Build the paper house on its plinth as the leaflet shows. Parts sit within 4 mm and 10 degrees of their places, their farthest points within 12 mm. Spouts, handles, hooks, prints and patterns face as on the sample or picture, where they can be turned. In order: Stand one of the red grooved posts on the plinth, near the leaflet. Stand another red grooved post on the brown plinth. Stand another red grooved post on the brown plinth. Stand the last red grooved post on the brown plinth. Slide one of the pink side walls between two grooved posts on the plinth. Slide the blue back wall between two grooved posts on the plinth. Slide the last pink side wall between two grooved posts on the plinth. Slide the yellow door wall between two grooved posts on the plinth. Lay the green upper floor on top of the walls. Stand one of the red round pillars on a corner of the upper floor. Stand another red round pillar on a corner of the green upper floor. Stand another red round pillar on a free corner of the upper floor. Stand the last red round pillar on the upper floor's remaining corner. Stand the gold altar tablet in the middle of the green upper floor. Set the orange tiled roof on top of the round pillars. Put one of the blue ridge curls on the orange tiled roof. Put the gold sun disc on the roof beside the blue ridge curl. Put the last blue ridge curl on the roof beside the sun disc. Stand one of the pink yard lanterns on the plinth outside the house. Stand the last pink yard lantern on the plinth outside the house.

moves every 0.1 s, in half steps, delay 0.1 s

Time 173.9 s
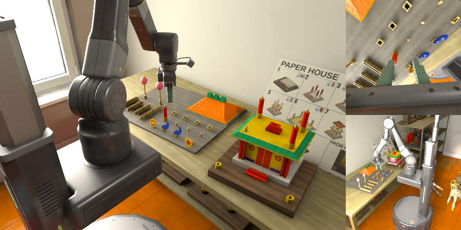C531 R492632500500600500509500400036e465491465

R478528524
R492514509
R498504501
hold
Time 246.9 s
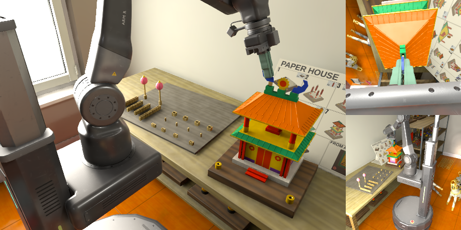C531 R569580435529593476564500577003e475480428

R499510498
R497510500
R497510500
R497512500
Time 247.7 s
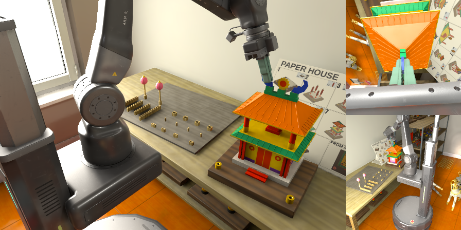C531 R569584435530592476564500577003e477481428

hold
R499506498501500502515
hold
hold
hold
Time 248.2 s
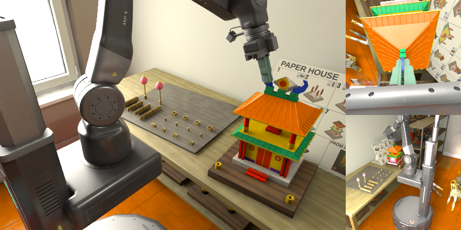C531 R569584434529593476564500577015e477481428

R500502500
hold
hold
R497498500
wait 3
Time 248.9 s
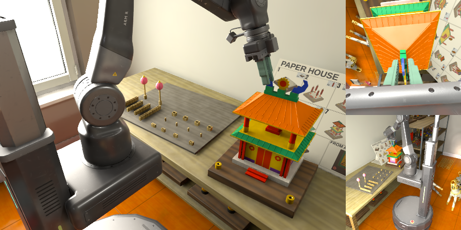C531 R569585434529593476564500577018e477481428

R498484501
R498468501500500500510
R497446500
R496434501
R490444510501500502500
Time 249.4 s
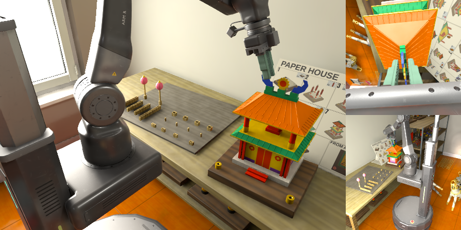C531 R569577435529593476564500577018e473479426

R478468524505502504500
R461494548512502509500
R440512571518504514500
R430524584522506516500
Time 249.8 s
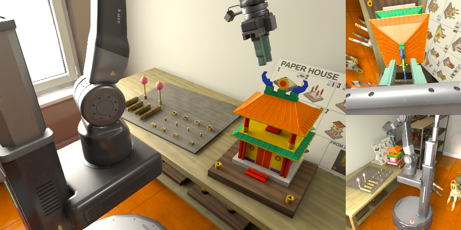C531 R564571440526594480565499576028e469479426

R425532587522506516500
R426536589521504519500
R426538589521504519500
R428540588521506519500
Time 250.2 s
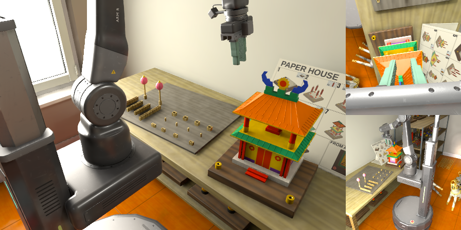C531 R547578461512599496568495573028e466478428

R428542588523506518500
R428544588521506519500
R427544586521506519500
R428544585521506519500
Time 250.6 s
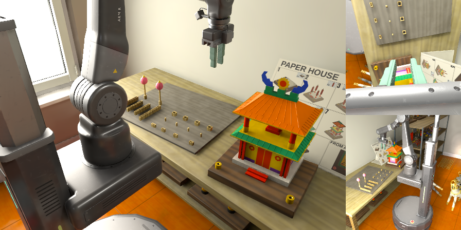C531 R534586477501600509572493570028e466479431

R430546584520506517500
R431546585520504517500
R431548585521504519500
R430550584520506520500
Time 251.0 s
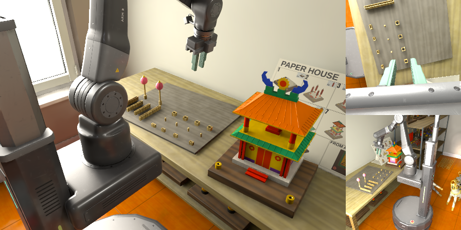C531 R517597497487596525575493566028e469481440

R432550583519506519500
R433552581519504519500
R435554580519504519500
R435558577519504519500
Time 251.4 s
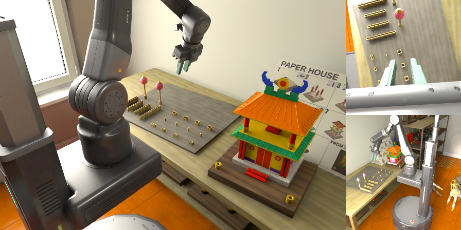C531 R505606513477590536578495562028e472485449

R437560576519504519500
R441566571517504517500
R447572563515504517500
R463578544511504512500
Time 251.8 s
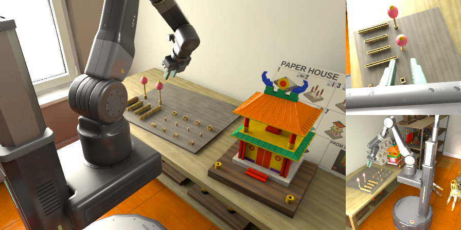C531 R491619529466581547580498560028e477493464

R481578524506502505500
R493564508
R497542500501500502500
R500520497
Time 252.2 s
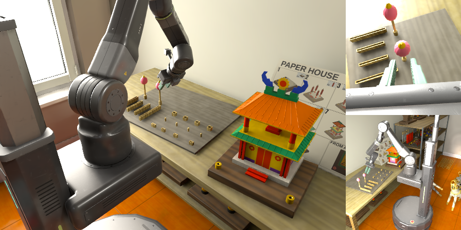C531 R486636536463577552581500559028e484505478

hold
hold
hold
R495508506
R488522514
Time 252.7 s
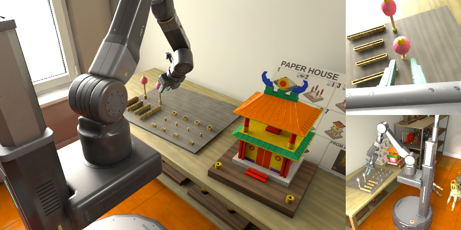C531 R486638536462577552581500559028e485505478

R479540525
R473552535
R475546531
R484530519
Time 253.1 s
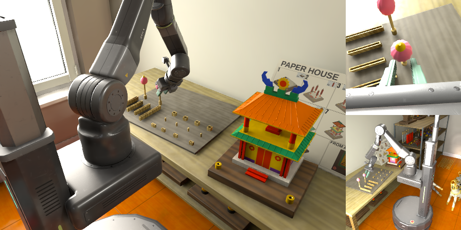C531 R482647543462577552581500559028e484514487

R493512508
hold
hold
R499498498502500499472
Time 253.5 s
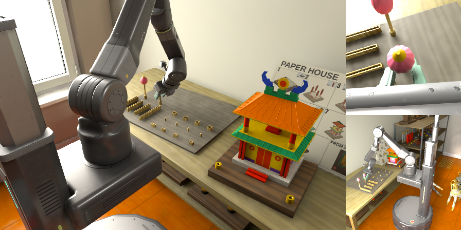C531 R480650544462577552581500559028e484515489

hold
R499498498500500500500
hold
hold
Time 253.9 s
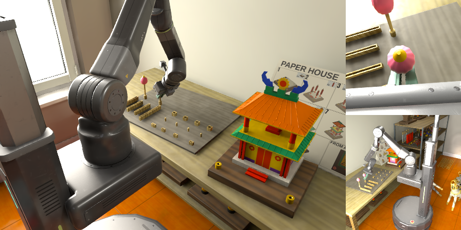C531 R480650544463577552581500559007e484515489

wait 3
R500484497
R502468496
R502442486
R504422472500502500500
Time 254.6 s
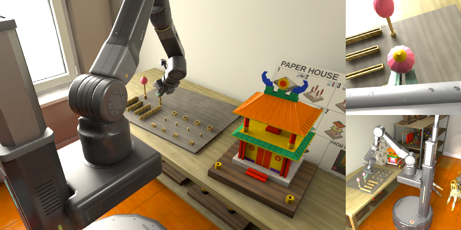C531 R480646544462577552581500559006e482510485

R508414450500504500500
R512420429500506500500
R516432414499506498500
R519440407497506500500
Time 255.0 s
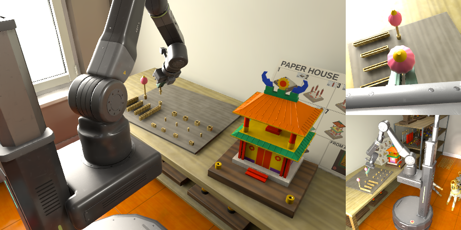C531 R482628532465577553583499556006e478496468

R522446405498506501500
R525452402500508500500
R528456400499508498500
R530460399497508500500
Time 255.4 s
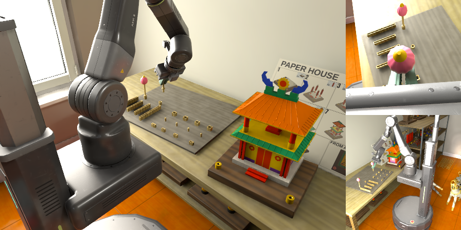C531 R487617512468577555586500551006e476486450

R533462399497508500500
R535466400500508500500
R538468400500508500500
R543470399497508500500
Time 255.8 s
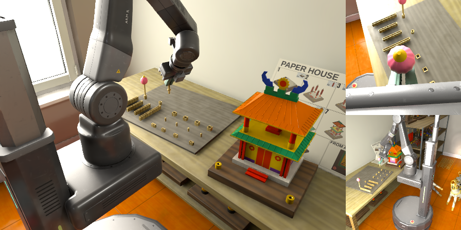C531 R494610493471578556589500546006e473482438

R545474400497508500500
R547476401499508498500
R551478403500508500500
R553480404500508500500
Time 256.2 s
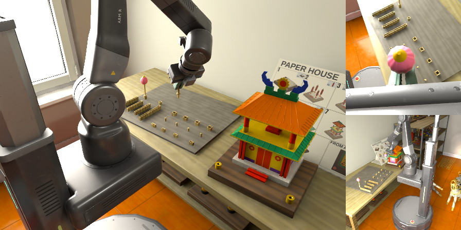C531 R504604469475578558592500540006e470479423

R559484405500508500500
R560486406499508498500
R563488407497510500500
R564492408498510501500
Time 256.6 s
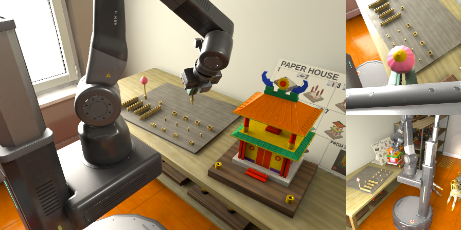C531 R516600449479578559594499534006e474479417

R568496410500508500500
R572498412500508500500
R573500414500510500500
R574506416500508500500
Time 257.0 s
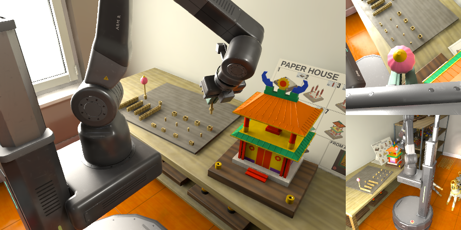C531 R529599433482578560596500528006e481481412

R577510419500508500500
R578514420500510500500
R578520423502510499500
R578526428502508499500
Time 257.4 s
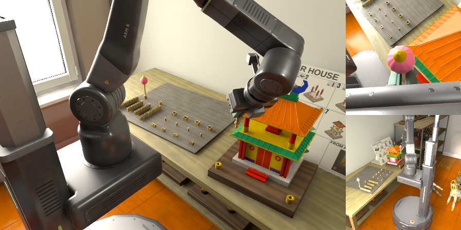C531 R547601413487577562598500521006e498489402

R579532432499508498500
R577540436499508498500
R574550438500508500500
R570560443502508499500
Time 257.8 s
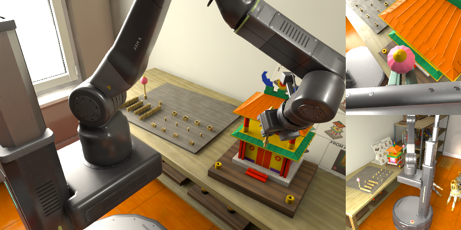C531 R564609398490577563599500516006e513501392

R563574454502508499500
R552584462
R537590473499504498500
R524586482
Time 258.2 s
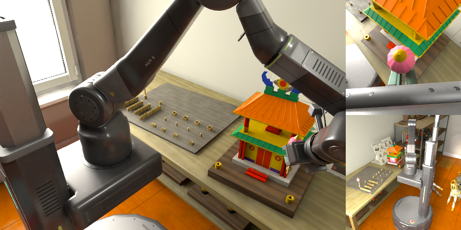C531 R576623389492576564599500512006e524512386

R511566492
R503542498
R498518501
hold
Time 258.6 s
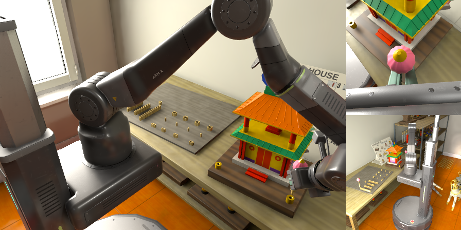C531 R580638386493577564599499511006e531523383

hold
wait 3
R497498502
hold
hold
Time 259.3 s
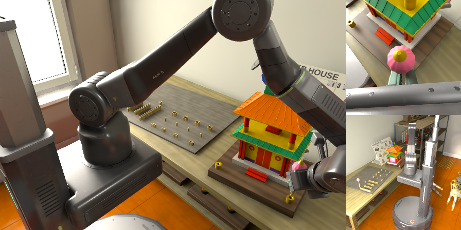C531 R580638386494577564599499511006e531523383

hold
R498502501
R498506501
R500508503
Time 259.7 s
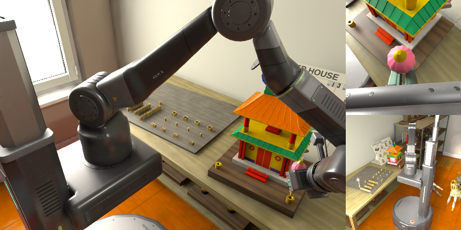C531 R579639387494577564599499511006e531523383

R500510503498502501500
R498510501
R497510500
R499510498
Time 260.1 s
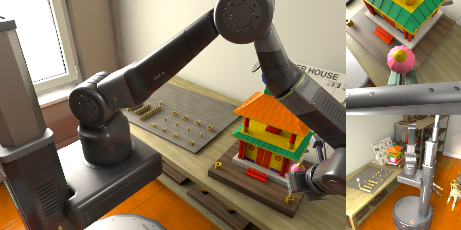C531 R580641387494577563600500510006e532524383

R498510501
R498510501
R498510501
R498510501
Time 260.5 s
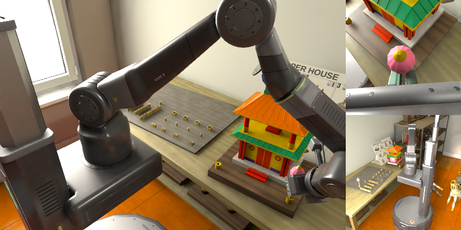C531 R580644387494577563600500510006e533526382

R498508501
R498506501
hold
hold
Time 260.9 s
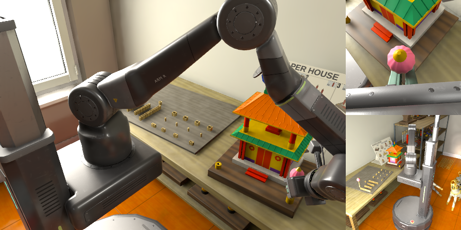C531 R580645387494577564600500510006e534527382

R498500501
hold
hold
hold
R498498501
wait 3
R498500501500500500516
R498502501
R498504501
hold
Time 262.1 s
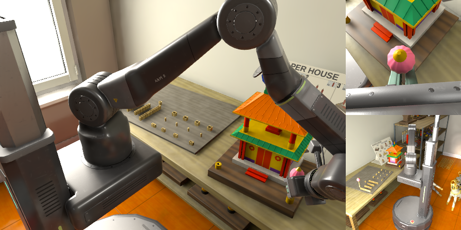C531 R580645387494577563600500510015e534527382

hold
hold
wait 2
R498488491
R500474480
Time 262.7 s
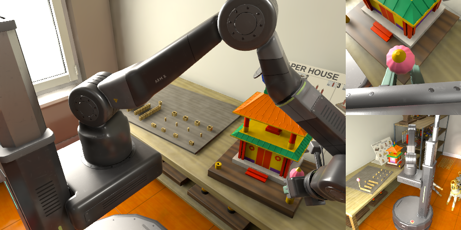C531 R580645387494577563600500510022e533527382

R503454463
R504436452500500500506
R503416460
R499404478
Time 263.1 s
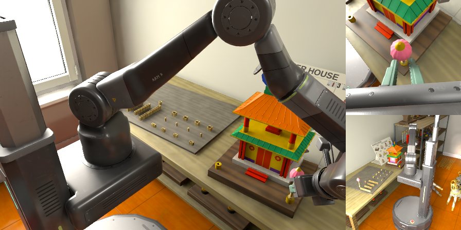C531 R580634378494577563600500510022e529521379

R488406501500498500500
R475414516500496500500
R450430537500496500500
R429446555499494498500
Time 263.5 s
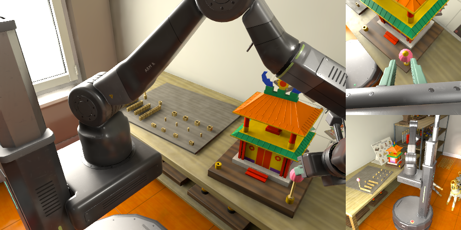C531 R577615379493577563599500511028e519509384

R417462566499492498500
R417472569500492500500
R416478572500492500500
R417482573498492501500
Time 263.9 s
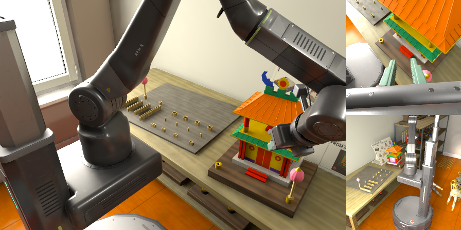C531 R562608391491578562599499515028e510498391

R418486578498492501500
R421488578500492500500
R421490578500492500500
R422492580500492500500
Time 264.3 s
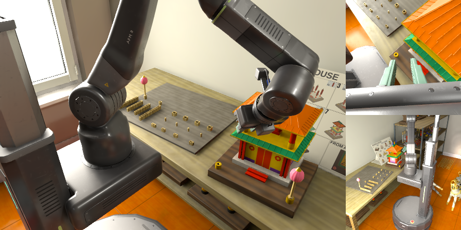C531 R543605409487578561598499522028e495487403

R423494581500492500500
R426494584500492500500
R427496586501492502500
R430498587501492502500
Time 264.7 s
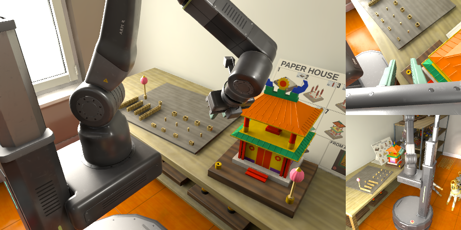C531 R527604427484579560596499527028e483482411

R431500588500490500500
R432500590500490500500
R435500590500492500500
R439502592500494500500
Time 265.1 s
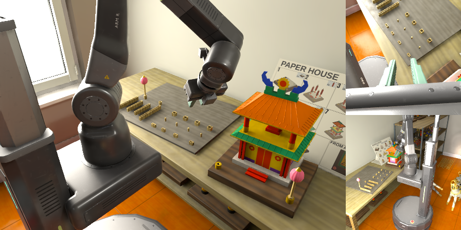C531 R512604446479578558594500534028e473479418

R440504594500492500500
R441504595501492502500
R444506596503492500500
R448508598503492500500
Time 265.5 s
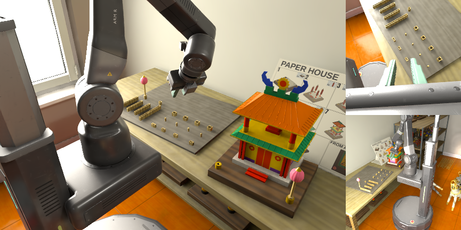C531 R501605463476579557592500538028e468478422

R451508598501492502500
R452508600500492500500
R453510602502492499500
R456512602503492500500
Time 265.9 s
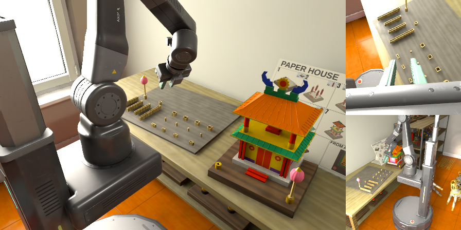C531 R488608486473579555590500544028e466479432

R459514602503492500500
R461514606503492500500
R463516604501494502500
R465520605501494502500
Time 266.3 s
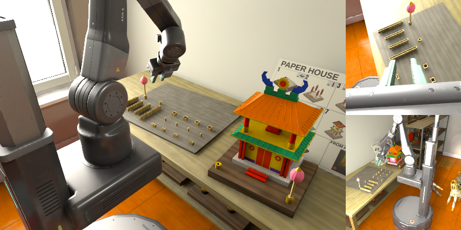C531 R480610505470578555587500549028e467481442

R468522605503492500500
R470524604503492500500
R473528605503494500500
R474532603503494500500
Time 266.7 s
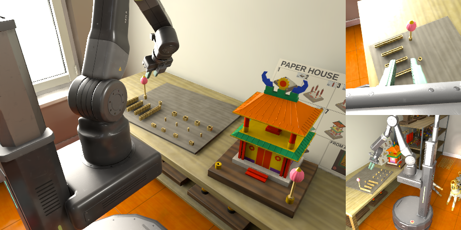C531 R472616530466578553584500554028e467489462

R476542599503494500500
R479552590503494500500
R487566564
R496572535501498502500
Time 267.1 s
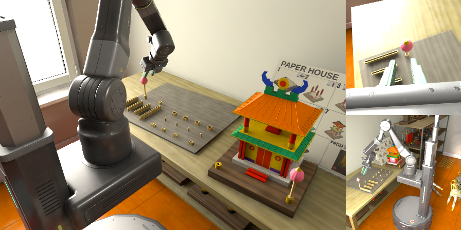C531 R467626550463577552582500558028e468500479

R501560514
R502540503
R502518499502500499500
hold
